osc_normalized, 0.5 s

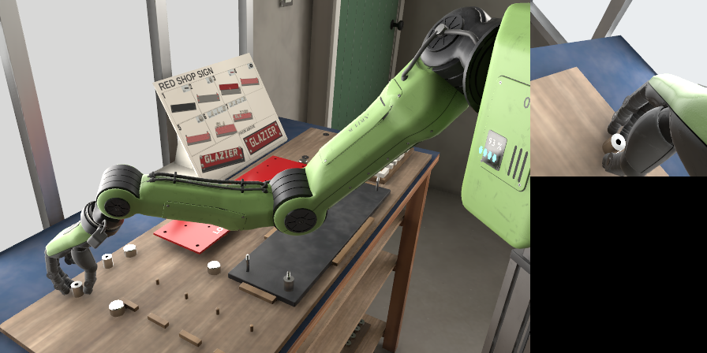R 664 -319 31, 0 0 -100, 91 -42 0, 23, tips 15 28 125, 24 65 126, 6 66 125, -10 40 66. Base. Camera 498 387 579, -22 -86 -45, -97 24 1

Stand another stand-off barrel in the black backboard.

[0.000, 0.000, 0.000, 0.000, 0.000, 0.000, 1.00, 0.000, 0.008, -0.005, -0.004, -0.029, -0.003, 0.000, -0.048, 0.001, 0.000, 0.000, 0.000, 0.000, 0.000, 0.000]
